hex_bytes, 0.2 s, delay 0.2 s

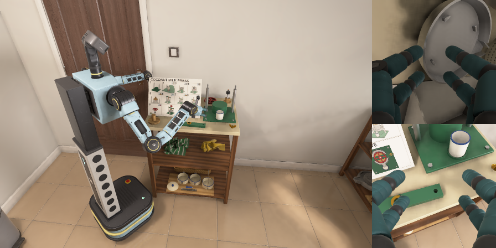R 95 747 1258, 37 56 74, 89 0 -45, 66, tips 19 -41 131, 19 41 131, -19 41 131, -19 -41 131. L -212 844 1719, 50 86 10, 84 -51 17, 25, tips 19 21 131, 19 -20 131, -19 -20 131, -19 20 131. Base. Camera 907, 0 56 83, 100 0 0

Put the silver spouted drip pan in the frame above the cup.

80080080080080080067C8008008008008008008008008008008008007FE7CE859800800800E1E8007E980B8007F68178007F6817800809817800800800
